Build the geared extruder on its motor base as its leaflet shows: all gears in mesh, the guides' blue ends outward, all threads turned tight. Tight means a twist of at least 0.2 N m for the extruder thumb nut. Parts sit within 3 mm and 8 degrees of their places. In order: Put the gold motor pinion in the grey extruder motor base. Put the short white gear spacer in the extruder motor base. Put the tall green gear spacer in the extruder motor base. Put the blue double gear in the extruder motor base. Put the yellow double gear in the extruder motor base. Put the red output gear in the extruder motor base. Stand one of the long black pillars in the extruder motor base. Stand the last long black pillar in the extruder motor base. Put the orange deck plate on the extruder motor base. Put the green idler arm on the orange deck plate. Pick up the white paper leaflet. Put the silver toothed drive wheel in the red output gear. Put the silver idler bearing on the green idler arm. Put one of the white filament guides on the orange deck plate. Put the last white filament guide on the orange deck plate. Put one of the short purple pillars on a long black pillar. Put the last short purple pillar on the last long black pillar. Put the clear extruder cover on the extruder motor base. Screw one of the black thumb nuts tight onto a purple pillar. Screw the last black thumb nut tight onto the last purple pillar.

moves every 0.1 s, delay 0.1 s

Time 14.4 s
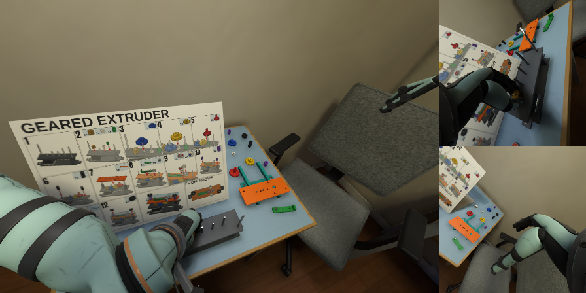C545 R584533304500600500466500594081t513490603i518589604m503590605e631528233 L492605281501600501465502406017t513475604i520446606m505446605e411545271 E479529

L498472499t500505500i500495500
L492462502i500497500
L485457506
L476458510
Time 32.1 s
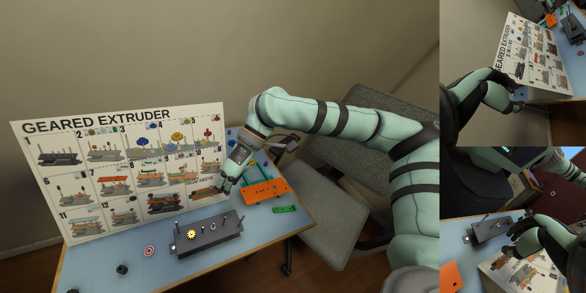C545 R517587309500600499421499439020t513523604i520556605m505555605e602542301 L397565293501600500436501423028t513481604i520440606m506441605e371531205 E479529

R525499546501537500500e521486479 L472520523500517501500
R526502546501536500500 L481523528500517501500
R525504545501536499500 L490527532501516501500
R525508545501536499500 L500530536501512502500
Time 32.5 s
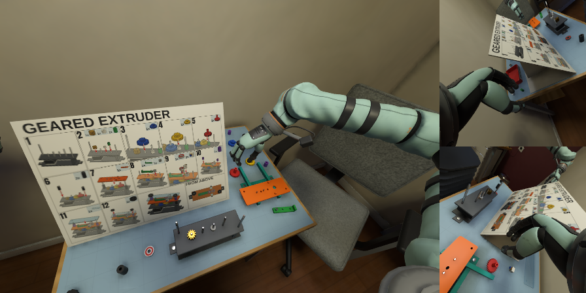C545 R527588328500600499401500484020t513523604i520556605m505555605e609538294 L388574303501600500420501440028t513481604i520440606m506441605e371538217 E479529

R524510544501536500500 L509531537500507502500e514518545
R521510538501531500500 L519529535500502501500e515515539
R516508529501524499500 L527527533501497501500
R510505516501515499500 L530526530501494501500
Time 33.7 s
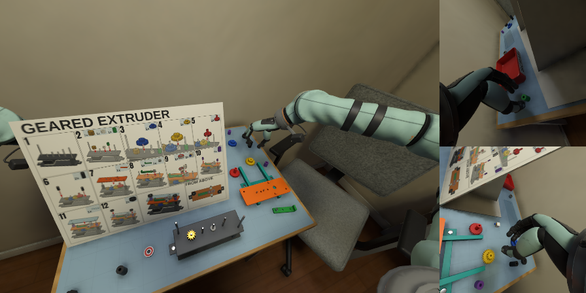C545 R539594349501600500409500542020t513523604i520556605m505555605e612537290 L408612333500600500423500436028t513481604i520440606m506441605e385559248 E479529

hold
hold
hold
L501505498t500497500i500505500m500504500
R500498499 L501511498t500496500i500506500m500505500e503504504
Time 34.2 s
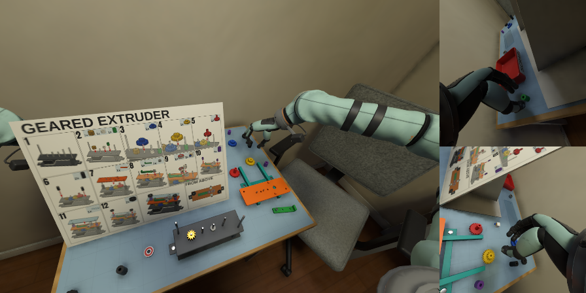C545 R539594349501600500409500542020t513523604i520556605m505555605e612537290 L408613333500600501423501436027t513480604i520441606m506442605e385560247 E479529

L501511498i500506500m500505500
L500509498t500496501i500507500m500505500
L500505498i500506500m500505500
Lt500496500i500507500m500505500
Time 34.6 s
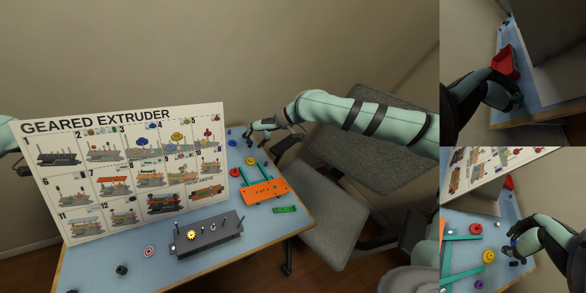C545 R539594349501600500409501542020t513523604i520556605m505555605e612537290 L408617333500600501423501436015t513476605i520449606m506448605e385561247 E479529

L500499499t500494500i500507500m500506500
Lt500494500i500507500m500506500
Lt500498500i500504499m500506500
Lt500495498i499504498m499502499
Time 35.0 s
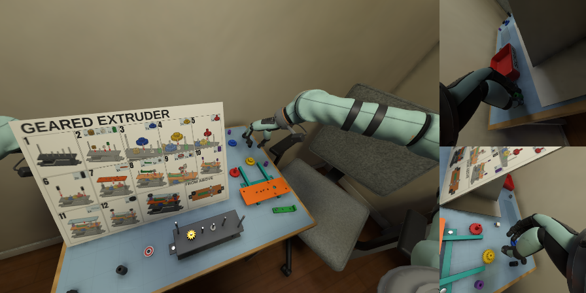C545 R539594349501600500409500542020t513523604i520556605m505555605e612537290 L408617333500600501423501436007t513473605i520454607m506453606e385561248 E479529

Lt501488496i498506497m499504497
Lt502481493i498508497m499505496
L500496499t502481493i498509497m499507496
L501484499
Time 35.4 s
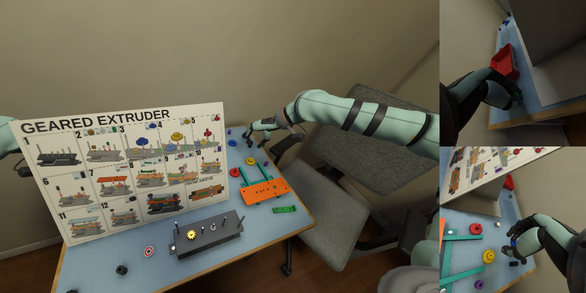C545 R539594349501600500409501542020t513523604i520556605m505555605e612537290 L408617333500600501423500436005t513471604i520455606m505453605e385561248 E479529

L501471498t501484494i497510496
L500462498t501485495m500508496
L500458499m500509496
L500456499499500500500
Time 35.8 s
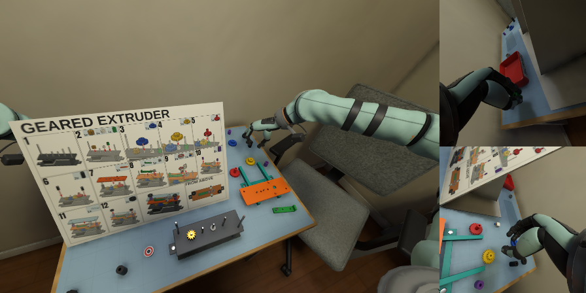C545 R539594349501600500409500542020t513523604i520556605m505555605e612537290 L408604333500600501423501436003t513470604i520456606m504453605e384556247 E479529

L500456498
L500456498e502478502
L500456498e504478504
L500456499e506480506
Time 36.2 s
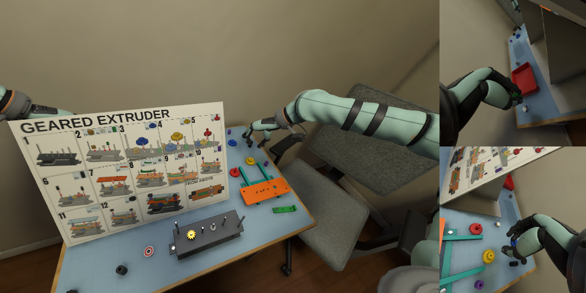C545 R539593349501600500409501542020t513523604i520556605m505555605e612537290 L408585333500600500423500436003t513471604i520456606m504453605e384546247 E479529

L500456499e507481506
L500456498e507483505
L501455498e509481507
L503456498e511479507
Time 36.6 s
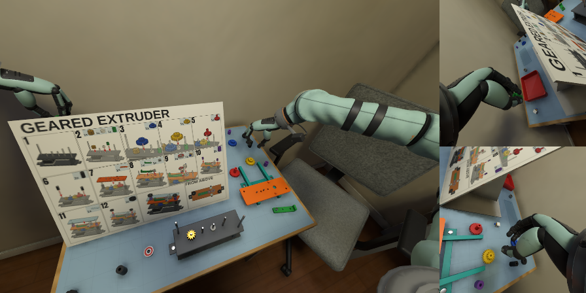C545 R539594349501600500409501542020t513523604i520556605m505555605e612537290 L408566333500600500423500436003t513471604i520456606m504453605e385537248 E479529

L506457496
L516462491500498500500
L528469486500497500500
L538482482501496500500
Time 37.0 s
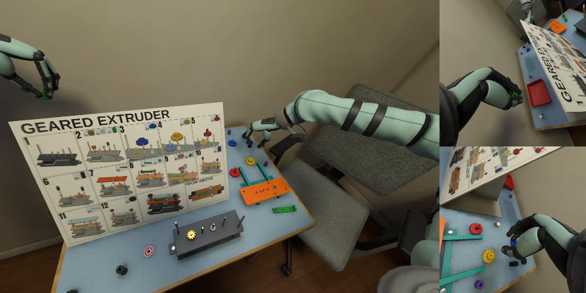C545 R539594349501600500409500542020t513523604i520556605m505555605e612537290 L413549330500600500424500435003t513471604i520456606m504453605e388528248 E479529

L545494479501495500500
L548499478500495500500
L548501478500495499500
L548503479500495499500
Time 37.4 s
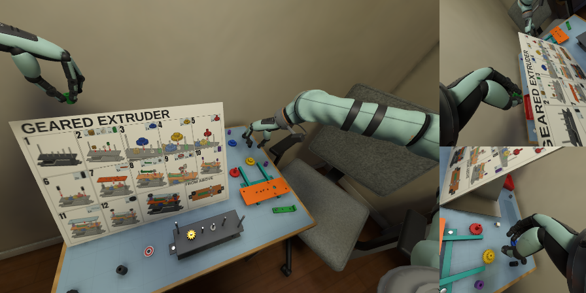C545 R539594349501600500409500542020t513523604i520556605m505555605e612537290 L433546322499600501429500429003t513471604i520456606m504453605e386523243 E479529

L548503479500495499500e506487500
L548505478500495499500e509487504
L548506478500496500500
L548507478500496500500
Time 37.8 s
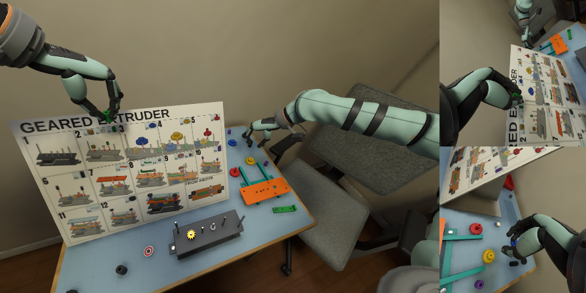C545 R539593349501600500409501542020t513523604i520556605m505555605e612537290 L457549311498600501436500423003t513471604i520456606m504453605e390516244 E479529

L547509478500495499500t500485495m501509495
L546511478500495499500
L546512479500495500500
L546514479500495500500
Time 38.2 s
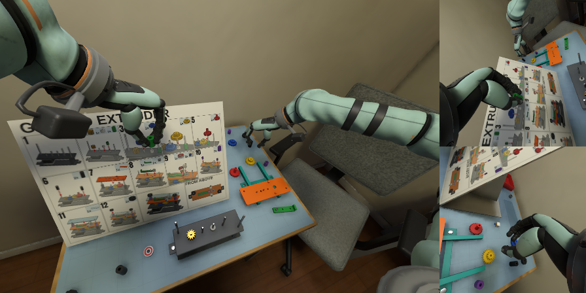C545 R539593349501600500409501542020t513523604i520556605m505555605e612537290 L476553303498600501441500419004t512472605i520456605m506453605e396511248 E479529

L546515479500495499500t502483494i498507497m498508496
L545515479500496499500
L544516480501496500500
L541519481501495500500m500510495
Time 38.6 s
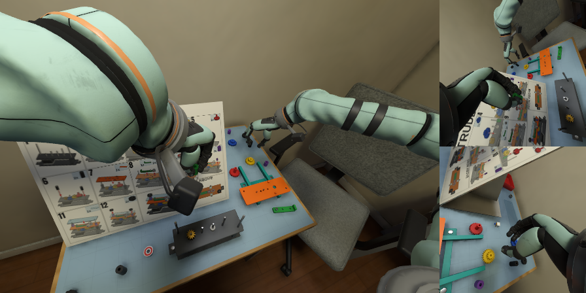C545 R539593349501600500409501542020t513523604i520556605m505555605e612537290 L496561294498600501447500415004t511471604i519456605m505453605e411505255 E479529

L536524483500496499500
L526529487500497499500
L516533491
L507534495m498509495
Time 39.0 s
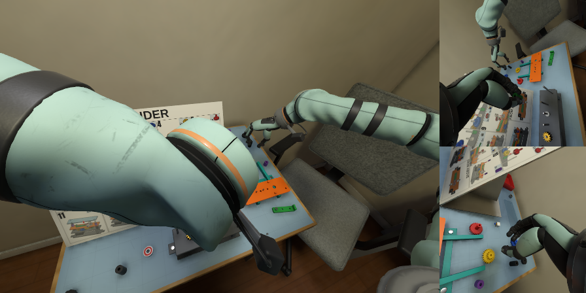C545 R538593349500600500409500542020t513523604i520556605m505555605e611537290 L510573288498600502452500412004t511471604i519456605m506453606e428503262 E479529

L502533498
L500529498
L500523498
L500512499
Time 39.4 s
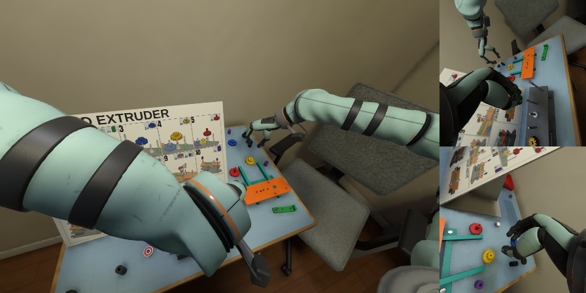C545 R539593349501600500409501542020t513523604i520556605m505555605e612537290 L512587287498600502452500412004t511471604i519456605m504453605e433511268 E479529

L499503499
hold
hold
hold
L499500498501499498500
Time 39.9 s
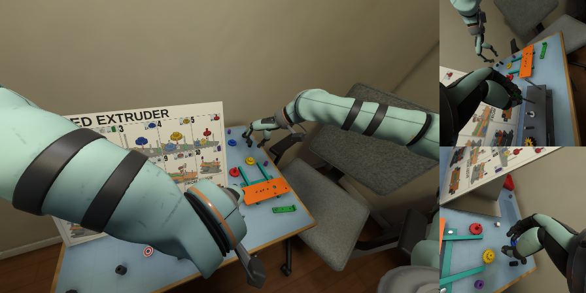C545 R539593349501600500409500542020t513523604i520556605m505555605e612537290 L512590287498600502452501412004t511471604i519456605m504453605e434514270 E479529

L499502498501499497500
L499503498t503484494m500510495
L500503498
L500504498
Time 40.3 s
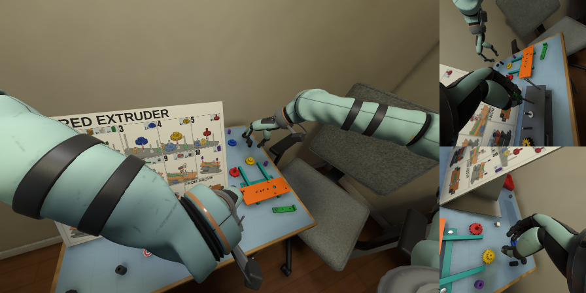C545 R539593349501600500409500542020t513523604i520556605m505555605e612537290 L512591287501600502453502412004t512471604i519456605m504453605e433516270 E479529

L500504499
L499502499
hold
hold
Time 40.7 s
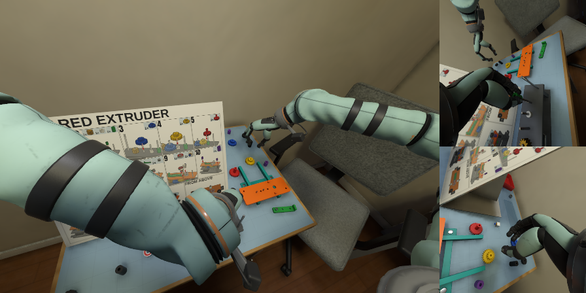C545 R539593349501600500409500542020t513523604i520556605m505555605e612537290 L512593287501600502453502412004t512471604i519456606m504453605e433517271 E479529

L500507499
L500515499
L499519499
L499519499
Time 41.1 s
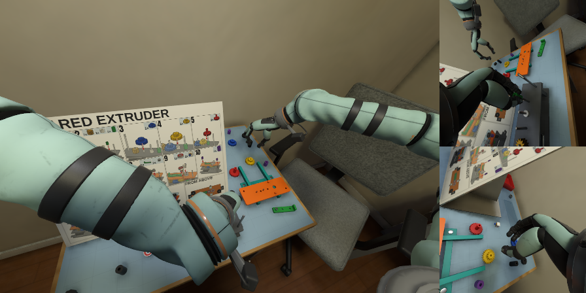C545 R539593349501600500409500542020t513523604i520556605m505555605e612537290 L512598287501600502453502412004t512471604i519456606m504453605e434522273 E479529

L500515499
L500510498
L499505498
hold
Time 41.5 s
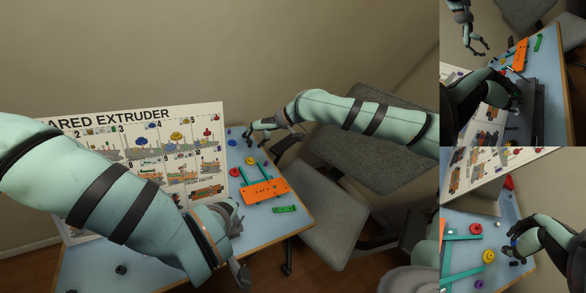C545 R539593349501600500409500542020t513523604i520556605m505555605e612537290 L512604287501600502453502412004t512471604i519456606m504453605e435526274 E479529

L500499499
hold
Rt500496500i500503500m500504500 Lt501488496i499507497m500507496
Rt500492500i500507500m500508500 Lt500496499i500502499m500503499
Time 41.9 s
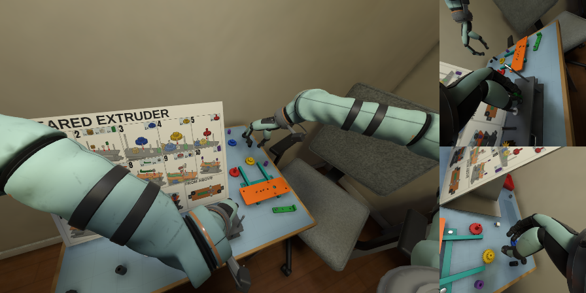C545 R539593349501600500409500542020t513523604i520556605m505555605e612537290 L512605287501600502453502412004t512471604i519456606m504453605e435527275 E479529

R500499499 L500499499t500501500i500499500m500499500
Lt500501500i500498500
R499498499 L499498499t500501500i500498500m500498500
Lt500502500i500497500m500497500
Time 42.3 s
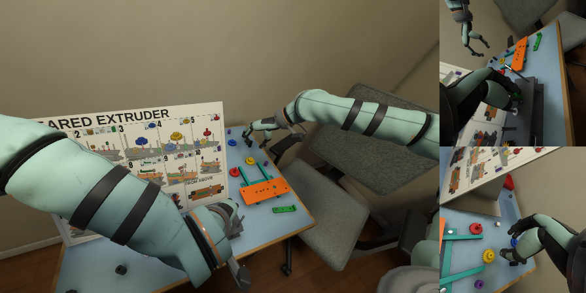C545 R539594349500600500409500542034t512516604i520563605m505563605e612537290 L512605287501600502453502412007t512473605i520454606m504452605e435527275 E479529

R498499500 L499496499t500505500i500493500m500494500
R495505508500498500500 L500486498t501506500i499489500m501493500
R490512519500496500500 L499474498t501504500i500492500m501495500
R485518529500495500500 L495465499t501501500i500496500e491472489
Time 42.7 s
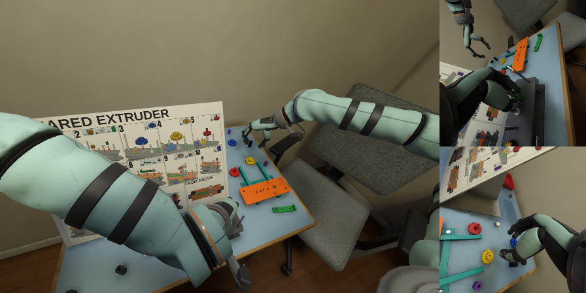C545 R538595351500600500409500541035t512516604i520563605m505563605e610539292 L512602287501600503453503412017t512477605i520448605m504447605e434524274 E479529

R482523535501493500500 L488460499t500499500e483469484
R480524537501492500500 L478462499e471473481
R481523536501493500500 L468467499
R484519530501495500500 L459474499
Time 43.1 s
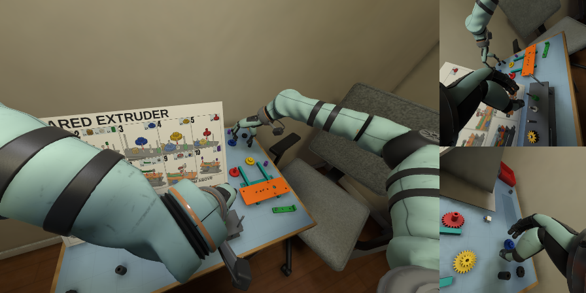C545 R529606368500600499404500530035t512516604i520563605m505563605e593553307 L504585287501600503453503412021t513477605i520444605m505444605e422510264 E479529

R488513520501496500500 L454480499
R494506510 L452482499499500501500
L452483499
L452483499
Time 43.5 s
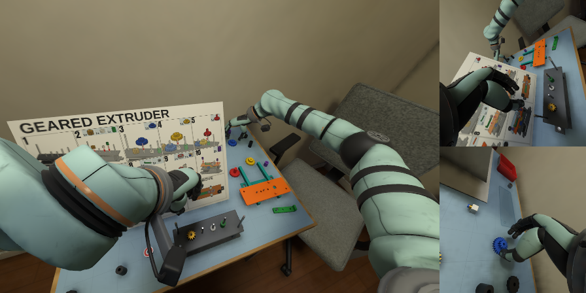C545 R526612376500600499403500525035t512516604i520563605m505563605e586558310 L485576287501600502452502412020t513477605i520444605m505444605e402508250 E479529

L452483500
L451483500499500501500
R499498499 L451484500
L451483500
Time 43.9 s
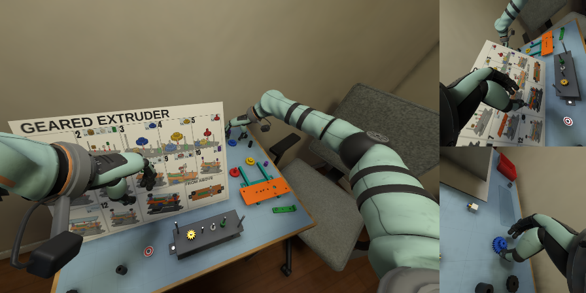C545 R526612376500600500403500525035t512516604i520563605m505563605e586558310 L463569288501600502452502412020t513477605i520444605m505444605e385511231 E479529

L452483500
L453483500499500501500
L455484500
L463487499
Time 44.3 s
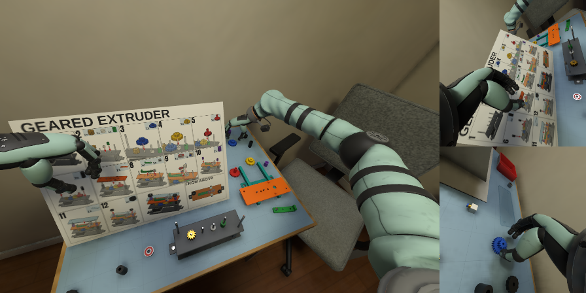C545 R526612376500600500403500525035t512516604i520563605m505563605e586558310 L445563289500600501452501412020t513477605i520444605m505444605e379515218 E479529

L473490499
L486494499
hold
hold
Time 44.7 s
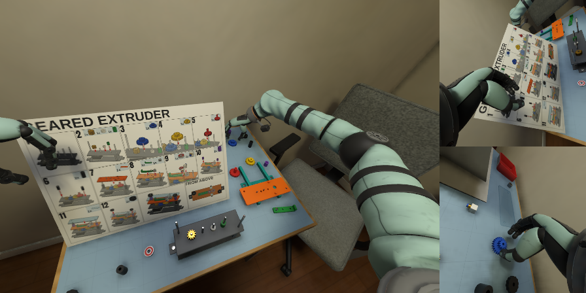C545 R526612376500600500403500525035t512516604i520563605m505563605e587558311 L433559289500600501452501412020t513477605i520444605m505444605e376517210 E479529

hold
hold
hold
L501498500
hold
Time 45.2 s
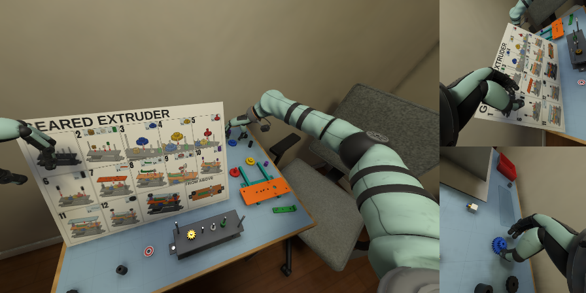C545 R526612376500600500403500525035t512516604i520563605m505563605e586558310 L433559289500600501452500412020t513477605i520444605m505444605e376517210 E479529

L501499499
hold
hold
R500503499500499500500t500502500i500498500m500498500
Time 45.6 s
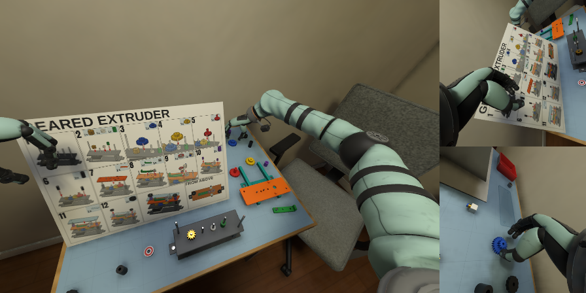C545 R526612376500600500403500525035t512516604i520563605m505563605e586558310 L433559289500600501452500412020t513477605i520444605m505444605e376517210 E479529

R500508498t500505500i500496500m500496500
R500509498500499500500
R500508499i500496500m500496500
R500504499t500503500i500496500m500496500
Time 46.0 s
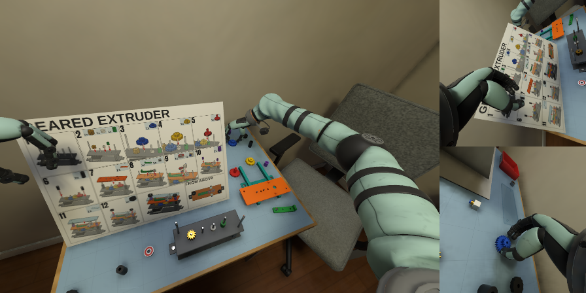C545 R526616376500600500403500523027t513520604i520559605m505560605e586560310 L433559289500600501452500412020t513477605i520444605m505444605e376517210 E479529

Rt500503500i500496500
Ri500496500m500496500
Rt500503500i500496500m500496500
Rt500503500i500496500
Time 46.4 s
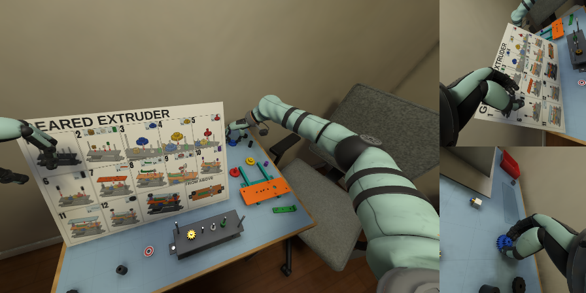C545 R526617376500600500403500523020t513522604i520555605m505556605e585561311 L433559289500600501452501412020t513477605i520444605m505444605e376517210 E479529

Rt500503500i500496500m500496500
Rt500503500i500496500m500496500
Rt500499500i500501500
R500497498501499500500t500501500i500499500m500501500
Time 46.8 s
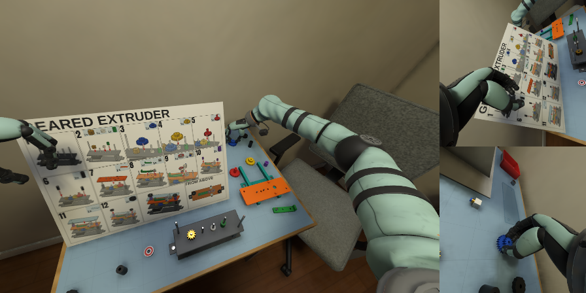C545 R526617376500600500403500523015t513524605i520552605m505551605e585561311 L433559289500600501452500412020t513477605i520444605m505444605e376517210 E479529

R501487495501497500500t501507498i499497499m500499499e501492501
R504477489500493500500t501514496i499493498m500496498
R509477474500483500500t501517495i499492497m500493497
R514482460499473500500t501515495
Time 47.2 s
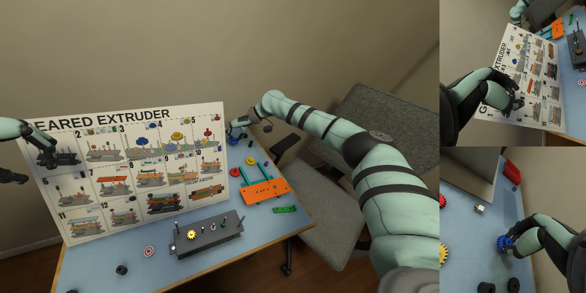C545 R527610372500600501401500515013t513526604i520552605m505552605e588557310 L433559289500600501452500412020t513477605i520444605m505444605e376517210 E479529

R515485453499469500500i499492497m500493497
R512486451499468499500
R507486451499468499500t502514496
R502486451499469500500e507491496
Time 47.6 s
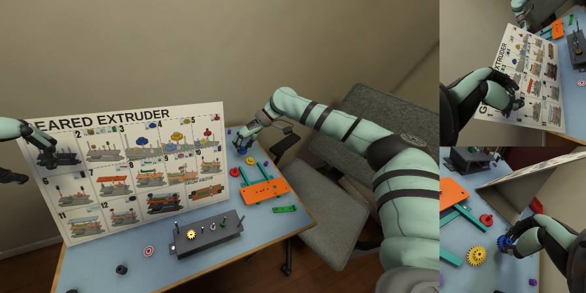C545 R532604352501600501405501469012t512526604i521551605m506552605e597554305 L433559289500600501452500412020t513477605i520444605m505444605e376517210 E479529

R497486450498470500500
R492486450498471499500
R487488452499473499500
R482489453499476500500
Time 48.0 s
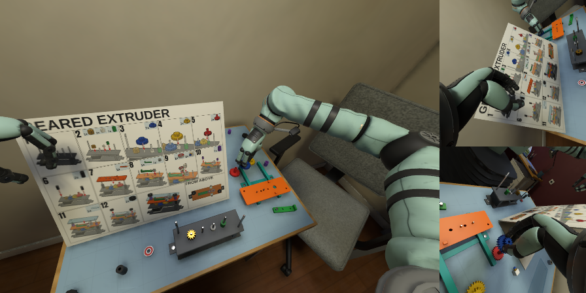C545 R529598328501600501431501427012t513526604i521551605m506551605e600549303 L433558289500600501452500412020t513477605i520444605m505444605e376517210 E479529

R477490455499478500500
R473490456499479500500
R472490457499480500500
R472491458499481500500
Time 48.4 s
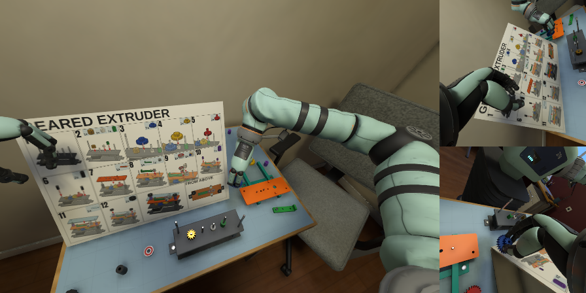C545 R519595311501600501455501411012t513526604i521551605m506551605e595550306 L433558289500600501452500412020t513477605i520444605m505444605e376517210 E479529

R472491458499481500500
R472491457499481500500e462500516
R472491458499481500500
R474493461500482500500
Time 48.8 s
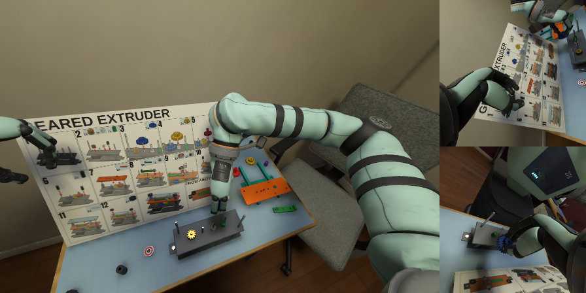C545 R505591291502600501486501401012t513526604i521551605m506551605e576550315 L433558289500600501452500412020t513477605i520444605m505444605e376517210 E479529

R482502472500488500500
R490509484499494501500
R496507493499497501500
R500502498
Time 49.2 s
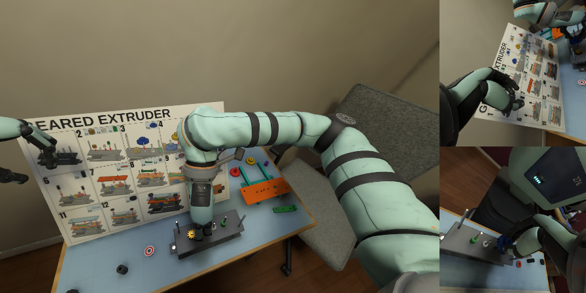C545 R499593283502600501499501400012t513526604i521551605m506551605e567552317 L433559289500600501452501412020t513477605i520444605m505444605e376517210 E479529

Rt503514495
hold
hold
hold
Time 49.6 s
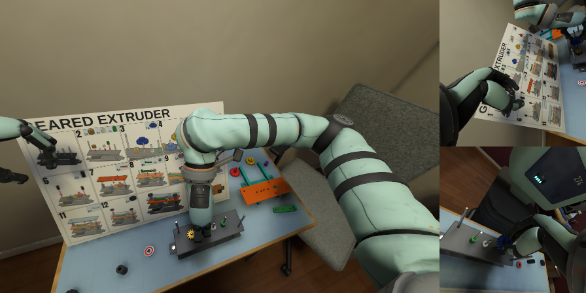C545 R499594283502600500499500400012t514526604i521551605m506551604e567553317 L433558289500600501452501412020t513477605i520444605m505444605e376517210 E479529

R501499500
R502499500 L501498499
hold
hold
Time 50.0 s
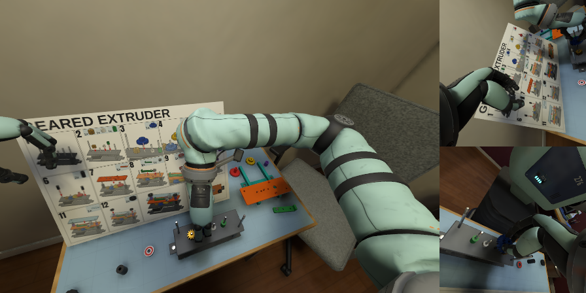C545 R499594283502600500499500400012t514526604i521551605m506551604e567553317 L433558289500600501452501412020t513477605i520444605m505444605e376517210 E479529

hold
R500500499
R501501499
R501503499
R501504500
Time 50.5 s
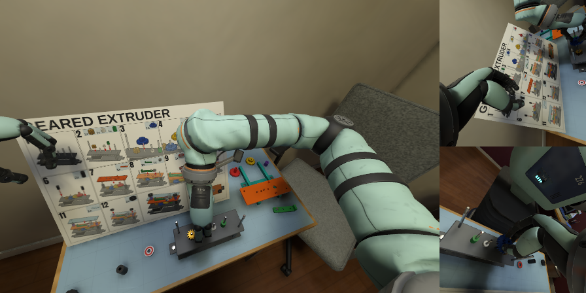C545 R499595283502600500499500400012t514526604i521551605m506551604e567554317 L433558289500600501452501412020t513477605i520444605m505444605e376517210 E479529

R501504500
R501504499
R501504499
R501504499
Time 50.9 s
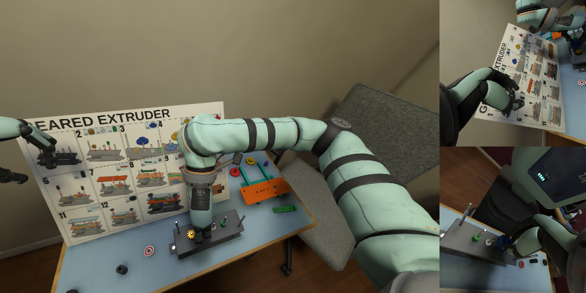C545 R499597283502600500499500400012t514526604i521551605m506551604e567555317 L433558289500600501452501412020t513477605i520444605m505444605e376517210 E479529

R500504499
R501504499
R501504499500497500500
R501502499500491500500
